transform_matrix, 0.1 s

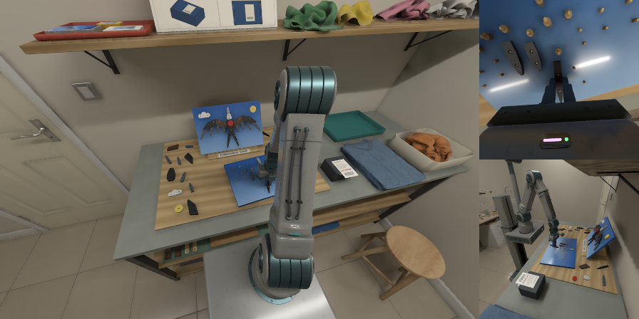R 414 -125 868, -1 0 -100, -21 -98 0, 13. Base. Head -14 47. Camera 0 130 1543, 66 -17 -73, -25 -97 0
matrix: 0.978 -0.210 -0.006 0.414 -0.210 -0.978 0.001 -0.125 -0.006 0.000 -1.000 0.868; gripper: 0.013
base: 0.000 0.000 0.000
head: -0.253 0.821

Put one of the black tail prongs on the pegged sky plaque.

matrix: 0.976 -0.219 -0.006 0.414 -0.219 -0.976 0.001 -0.125 -0.006 0.000 -1.000 0.867; gripper: 0.028
head: -0.252 0.822
